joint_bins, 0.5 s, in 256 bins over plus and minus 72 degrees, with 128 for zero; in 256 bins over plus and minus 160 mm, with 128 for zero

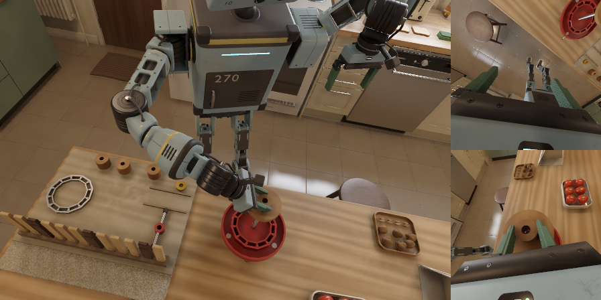R joints 100 28 -92 74 -54 50 -53, 583 -29 271, 9 76 -65, 99 -12 1, 43. L joints -2 142 39 108 142 -87 42, 352 250 495, 0 0 -100, 0 -100 0, 110. Torso joints 499. Base. Camera 909 -281 986, -58 19 -79, 20 98 9

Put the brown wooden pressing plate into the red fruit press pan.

120 126 124 124 129 121 119 76 128 128 128 128 128 128 128 255 128 128 128 128
